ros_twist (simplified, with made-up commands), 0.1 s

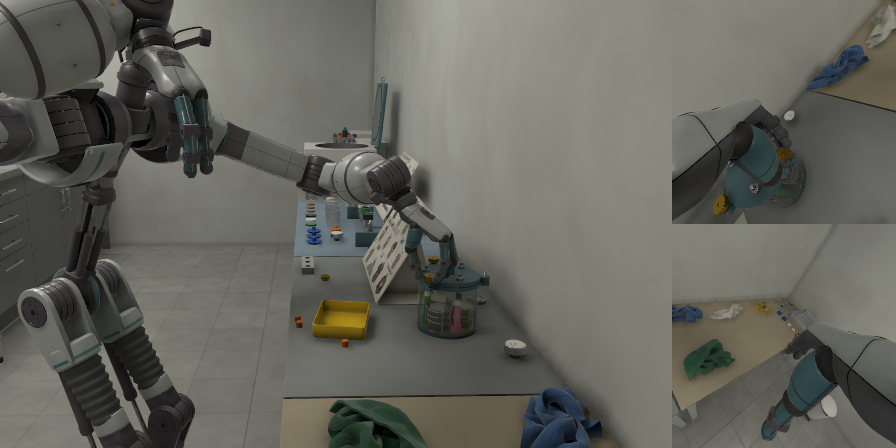R 460 -386 1298, -1 1 -100, 75 -66 -1, 119, tips 21 -14 152, 30 130 154, 6 130 155. L 762 174 967, -1 -2 -100, -100 8 1, 24, tips 22 -38 152, 33 -80 154, 8 -83 154. Base. Camera 953 -1176 1417, -29 93 -24, 95 30 1

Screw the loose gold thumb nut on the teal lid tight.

right_twist: {linear: {x: 0.000, y: 0.000, z: 0.000}, angular: {x: 0.00, y: 0.00, z: 0.00}}
right_gripper: {position: 0.119}
right_thumb: {thumb_x: 0.000, thumb_y: 0.000, thumb_z: 0.000}
right_index: {index_x: 0.000, index_y: 0.000, index_z: 0.000}
right_middle: {middle_x: 0.000, middle_y: 0.000, middle_z: 0.000}
left_twist: {linear: {x: 0.003, y: 0.007, z: 0.001}, angular: {x: -0.01, y: -0.01, z: 2.11}}
left_gripper: {position: 0.026}
left_thumb: {thumb_x: -0.012, thumb_y: 0.025, thumb_z: 0.010}
left_index: {index_x: 0.010, index_y: -0.025, index_z: 0.010}
left_middle: {middle_x: 0.010, middle_y: 0.012, middle_z: -0.002}
cmd_vel: {linear: {x: 0.000, y: 0.000}, angular: {z: 0.00}}
